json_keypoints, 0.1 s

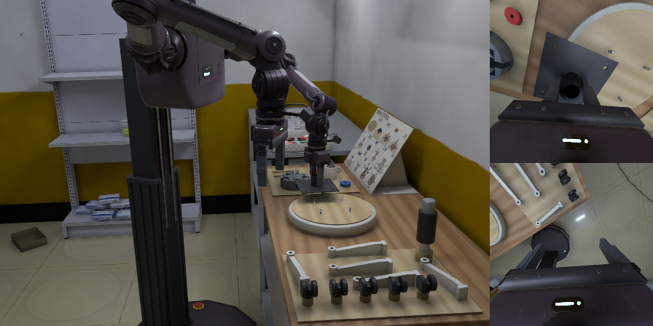R 442 -320 338, 0 0 -100, 0 -100 0, 110. L 398 285 105, 1 -1 -100, 69 -73 1, 39. Base. Camera 798 -1302 693, -38 88 -30, 92 39 -3
{"right": {"points": [442.3, -319.2, 457.7, 442.1, -254.5, 337.5, 442.1, -384.5, 337.8]}, "left": {"points": [397.4, 285.4, 225.3, 418.2, 263.5, 105.5, 377.8, 306.1, 105.1]}, "base": [0.0, 0.0, 0.000]}

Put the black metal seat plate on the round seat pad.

{"right": {"points": [443.1, -320.2, 457.0, 443.0, -255.3, 336.9, 442.9, -385.3, 337.1]}, "left": {"points": [426.1, 254.9, 223.1, 432.9, 247.1, 103.1, 419.2, 261.6, 103.0]}, "base": [0.0, -0.3, 0.000]}
